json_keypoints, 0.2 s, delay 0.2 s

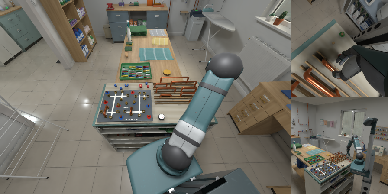R 372 -425 83, 57 -18 -80, -76 25 -60, 29, tips 15 25 124, 23 69 125, 7 69 125. Base. Head -21 51. Camera 11 145 792, 58 -22 -78, -35 -94 0
{"arm": {"points": [304.1, -403.2, 179.4, 391.2, -430.6, 97.8, 353.6, -418.4, 68.4], "thumb": [14.7, 24.5, 123.9], "index": [23.4, 68.6, 125.3], "middle": [6.8, 68.8, 124.9]}, "base": [0.0, 0.0, 0.000], "head": [-0.360, 0.896]}

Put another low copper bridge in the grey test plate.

{"arm": {"points": [302.4, -410.7, 172.7, 389.1, -441.6, 91.8, 352.0, -428.7, 62.1], "thumb": [14.9, 24.3, 123.9], "index": [23.3, 68.7, 125.2], "middle": [6.8, 68.1, 124.8]}}
